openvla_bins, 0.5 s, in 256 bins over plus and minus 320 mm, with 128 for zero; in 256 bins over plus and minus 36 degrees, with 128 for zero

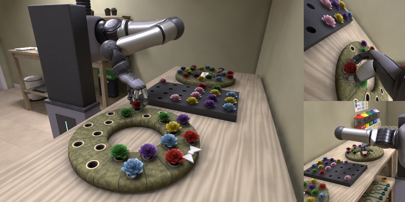R -52 8 650, -1 92 39, 84 21 -49, 38, tips 13 13 104, 20 63 105, 5 64 105, -8 36 48. Base. Camera 1177, 1 -92 -39

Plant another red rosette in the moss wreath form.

128 128 128 128 128 128 133 128 124 128 128 131 128 128 130 128 128 128 128 128 128 128
